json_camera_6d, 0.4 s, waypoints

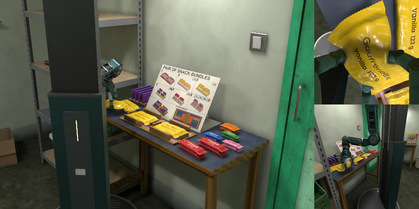R -279 -4 1958, 9 90 42, 99 -3 -14, 72, tips 0 -49 153, 37 22 153, -36 21 153. Base. Camera 730, 1 -94 -34
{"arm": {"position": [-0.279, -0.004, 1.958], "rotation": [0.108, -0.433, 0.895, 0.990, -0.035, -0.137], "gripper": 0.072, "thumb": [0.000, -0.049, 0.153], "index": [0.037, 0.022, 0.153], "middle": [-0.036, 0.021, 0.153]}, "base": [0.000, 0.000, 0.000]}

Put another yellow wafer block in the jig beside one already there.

{"arm": {"position": [-0.218, -0.005, 1.906], "rotation": [-0.374, -0.467, 0.801, 0.873, -0.468, 0.136], "gripper": 0.057, "thumb": [0.000, -0.047, 0.152], "index": [0.035, 0.020, 0.153], "middle": [-0.034, 0.019, 0.152]}, "base": [0.001, 0.000, 0.000]}
